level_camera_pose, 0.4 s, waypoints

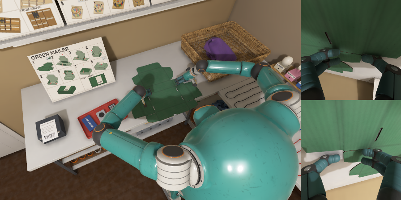R 228 929 783, -35 91 24, -85 -20 -48, 46, tips 0 -33 130, 12 31 131, -12 31 131. L -47 928 660, 0 86 51, -93 19 -32, 46, tips 0 32 129, 12 -31 130, -12 -31 130. Base. Camera 936, 1 83 56, 100 -2 0
R557732446465591524415480452046t500500500i500500500m500500500 L488732415500586551407519468046t500500500i500500500m500500500 B500500500

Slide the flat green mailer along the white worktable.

R556730445464591523415479452047t500499501i500501500m500501500 L488730415500587550407519468048t500501501i500500499m500500499
